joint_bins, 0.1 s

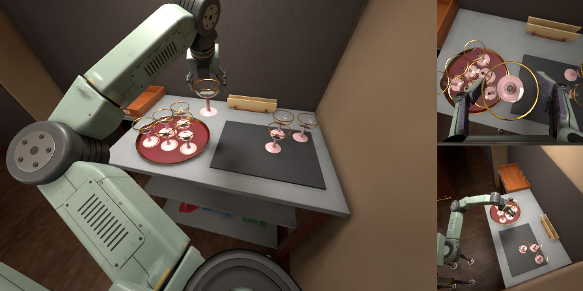R joints -79 107 59 98 89 95 -42, 729 243 273, 47 16 -87, 33 -94 1, 89. Torso joints 574. Camera 234 27 508, 68 24 -69, 33 -94 0

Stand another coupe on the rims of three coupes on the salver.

123 128 129 122 130 128 130 182 128
